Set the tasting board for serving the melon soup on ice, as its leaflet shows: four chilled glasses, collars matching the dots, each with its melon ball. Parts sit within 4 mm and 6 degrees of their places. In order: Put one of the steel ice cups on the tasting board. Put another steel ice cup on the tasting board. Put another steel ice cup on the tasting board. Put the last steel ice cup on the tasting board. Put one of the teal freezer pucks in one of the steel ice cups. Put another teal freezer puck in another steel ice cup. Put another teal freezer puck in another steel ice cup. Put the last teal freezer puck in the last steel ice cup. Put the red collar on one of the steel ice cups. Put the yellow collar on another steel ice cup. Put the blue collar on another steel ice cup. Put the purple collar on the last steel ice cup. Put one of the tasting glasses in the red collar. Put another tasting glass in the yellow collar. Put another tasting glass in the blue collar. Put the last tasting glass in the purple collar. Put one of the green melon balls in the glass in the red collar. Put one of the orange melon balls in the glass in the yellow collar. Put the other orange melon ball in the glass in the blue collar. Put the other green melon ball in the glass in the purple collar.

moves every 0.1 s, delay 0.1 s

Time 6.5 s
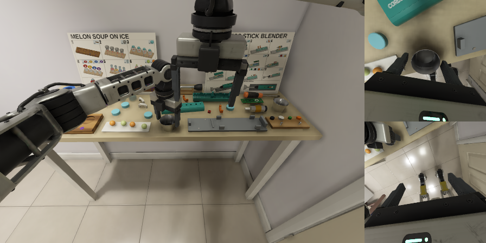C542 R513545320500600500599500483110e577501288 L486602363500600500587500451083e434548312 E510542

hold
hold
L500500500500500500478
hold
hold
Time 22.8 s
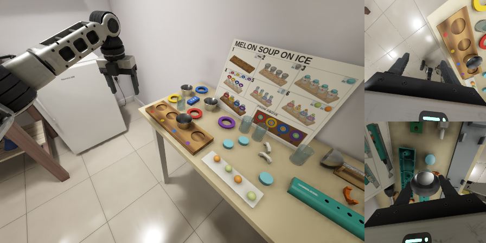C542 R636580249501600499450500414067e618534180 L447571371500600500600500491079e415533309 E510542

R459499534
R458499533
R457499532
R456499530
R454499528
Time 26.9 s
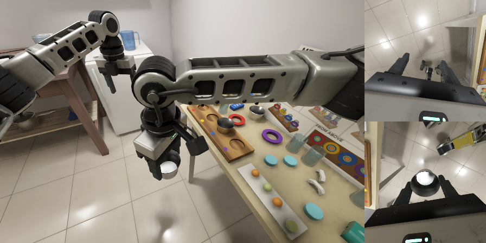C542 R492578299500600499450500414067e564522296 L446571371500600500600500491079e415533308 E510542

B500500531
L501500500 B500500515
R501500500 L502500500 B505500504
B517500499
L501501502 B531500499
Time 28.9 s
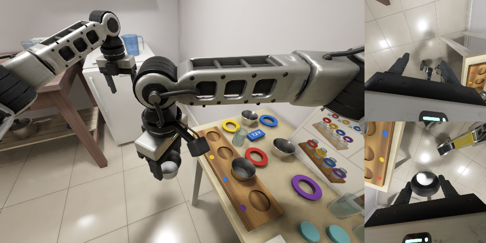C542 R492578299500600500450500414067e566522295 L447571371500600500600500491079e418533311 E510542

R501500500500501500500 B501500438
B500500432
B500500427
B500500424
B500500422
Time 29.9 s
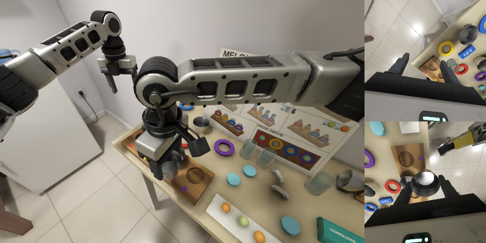C542 R493578299500600500449500414067e565522296 L447571371500600500600500491079e416533309 E510542

B500500437
L499500500 B500500444
B500500451
B500500460
L499500500 B500500469
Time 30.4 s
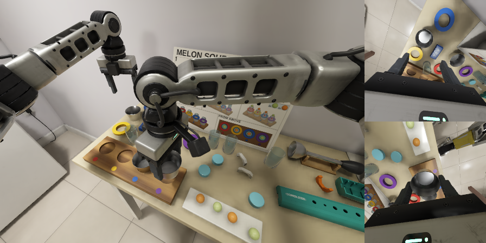C542 R493578299500600500449500414067e566522295 L447571371500600500600500491079e417533310 E510542

B500500479
L499500499 B500500489
R499499500500499500500 L498500499
hold
R499500500 L500500500
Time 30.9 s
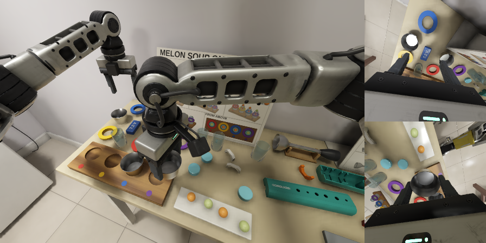C542 R492578299500600500450500414067e564522296 L447571371500600500600500491079e415533309 E510542

hold
hold
hold
R493503503500498500500
R485505506500497500500
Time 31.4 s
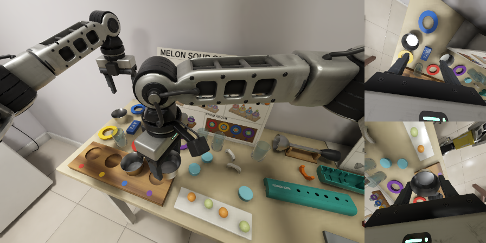C542 R491579300500600500451500413067e563522296 L447571371500600500600500491079e415533309 E510542

R481507508500496500500
R481508508500495500500
R485507507500496500500
R489505505501498501500
R495502503501499501500
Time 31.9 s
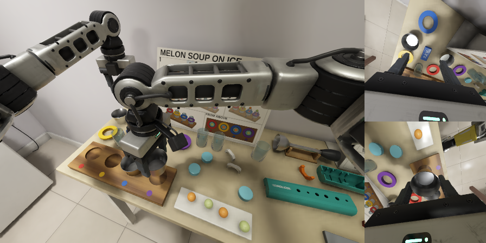C542 R482583303500600500457500410067e554524297 L447571371500600500600500491079e415533309 E510542

R499501501
R500500500
hold
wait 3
R501510501
R501521502
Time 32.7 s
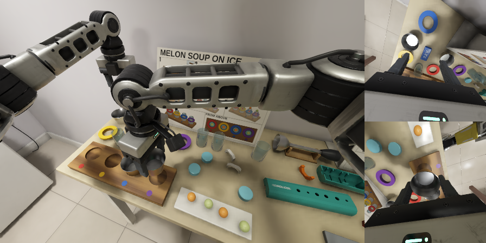C542 R482584304500600500457500410067e554525297 L447571371500600500600500491079e415533309 E510542

R501525502
R501523501
R500519500
R500514500
R500511500
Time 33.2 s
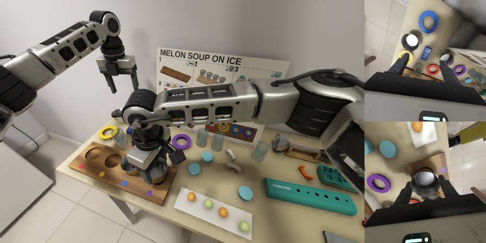C542 R482596304500600500457500410067e554531297 L447571371500600500600500491079e415533309 E510542

R500509500
R500505500
hold
hold
R500500500499500500513
hold
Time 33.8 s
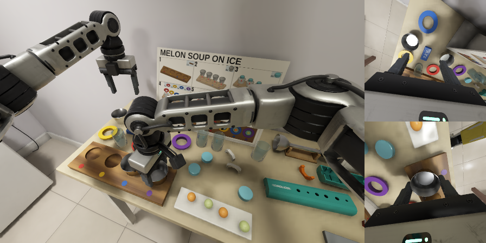C542 R483598304500600500457500410067e554533297 L447571371500600500600500491079e415533309 E510542

hold
hold
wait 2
R500488500 L497504500500508500504
R504476500 L493508501500515500500
R518472500 L491510501500517500500
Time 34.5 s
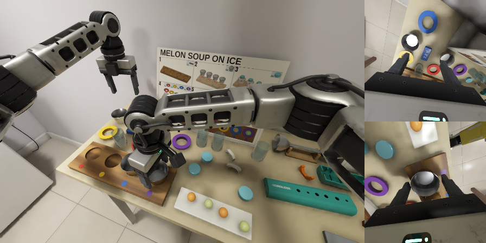C542 R482596304500600499457499410080e554532297 L446571371500600500599500486083e415534308 E510542

R532475500 L492510501500518500500
R544482499 L493510501500518500500
R549489497 L492510501500518500500
R551493496 L492510501500518500500
R552494496 L492509501501517500500
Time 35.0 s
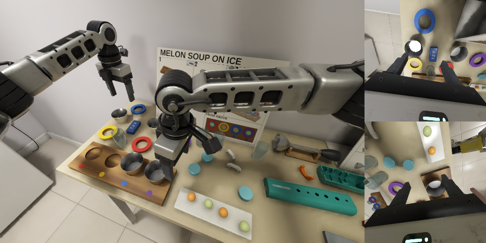C542 R503584304499600500457500410080e578525294 L441578372500600499587500450083e413536307 E510542

R552494494 L492509501501517500500
R552493493 L493510501500518500500
R551493492 L492510501500518500500
R551493491 L492509501500518500500
R551493489 L492509501500517501500
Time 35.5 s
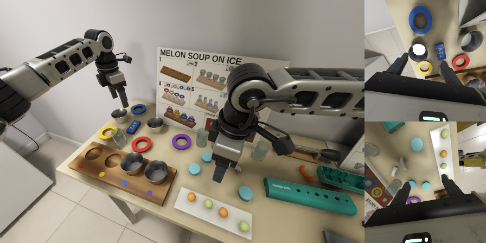C542 R529581301499600500457500410080e600524283 L438582372500600500568500427083e411538306 E510542

R551493488 L492510502500517501500
R550494487e534496457 L492510501500518500500
R549493487e531498454 L492510501500518500500
R549493485e527501451 L493509501501517500500
R549493484 L494508501500515500500
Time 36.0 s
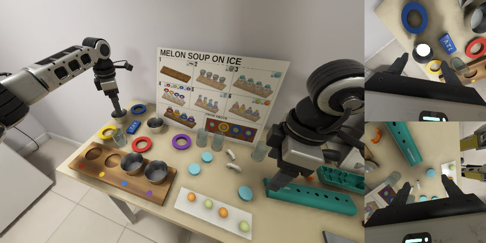C542 R560577293499600500457500410080e624523254 L433588373500600500536500407083e409540305 E510542

R549493483 L496505501500509500500
R549493482500500499500
R548494481
R546493480 L500500499500500500500
R541494482
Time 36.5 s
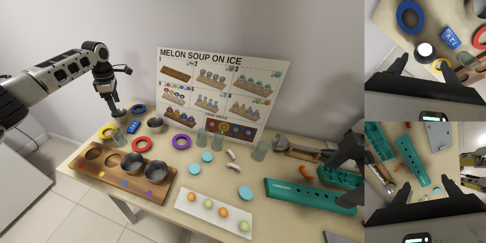C542 R584573285500600500457500410080e631526230 L431590373500600500526500403083e409540305 E510542

R534495484
R525496488
R517497492
R509499496
hold
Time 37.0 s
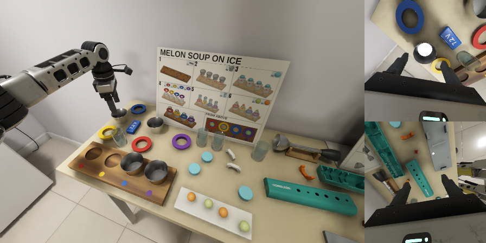C542 R601571277500600500457500410080e631529213 L431590373500600500525500403083e409540305 E510542

hold
hold
L501508501e501499501
L501517502
L501520502
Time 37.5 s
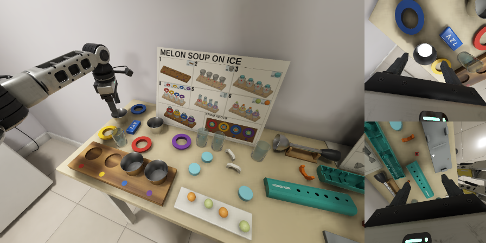C542 R602571277500600500457500410080e631529212 L432592373500600500526500403083e409540305 E510542

L501520501
L501516500
L500511500
L500505500
L500502500
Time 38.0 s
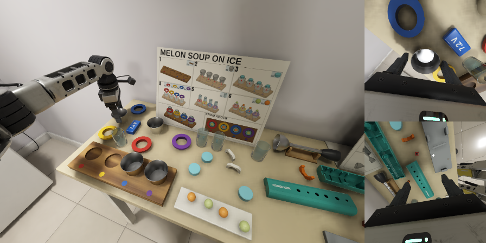C542 R602571277500600500457500410080e631529212 L432601374500600500525500403083e411544305 E510542

hold
L499500500500500500478
hold
hold
hold
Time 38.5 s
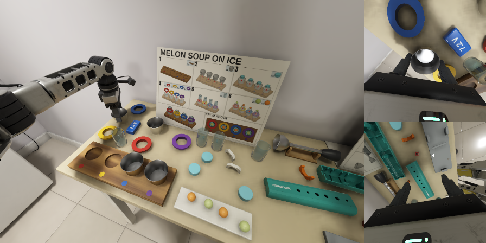C542 R602571277500600500457500410080e631529212 L432601374500600500525500403067e411544305 E510542

hold
L500500500500500500492
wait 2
L500488500
L500474499
L499462494
L498459485500499500500
L495466471
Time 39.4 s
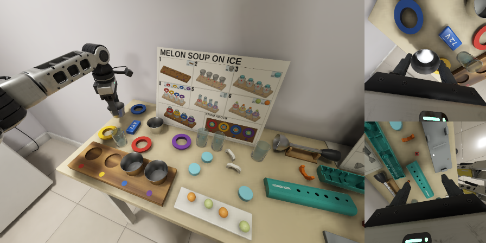C542 R602571277500600500457500410080e631529212 L431587370500600501526501403067e406539303 E510542

L493478458499498499500
L491490450499497499500e462495467
L491497448499497500500
L492500447499498500500
L492501449499498499500
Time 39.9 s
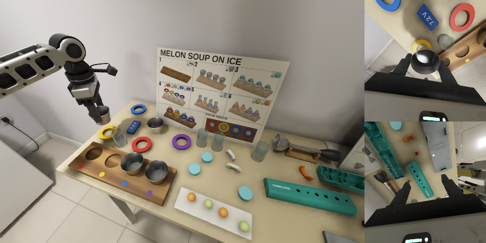C542 R602571277500600500457500410080e631529212 L427581348500600501530501405067e391537289 E510542

L493503454499497499500
L494504461
L496504471499499500500
L497504480499499500500
L498503490
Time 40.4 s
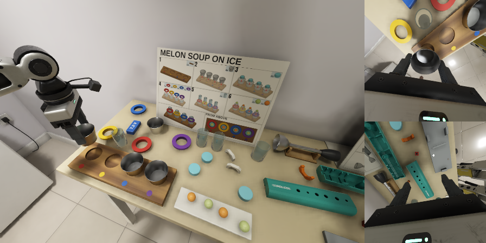C542 R602571277500600500457500410080e631529212 L424582327500600501533501406067e379534272 E510542

hold
hold
hold
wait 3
L500510500
L500521501
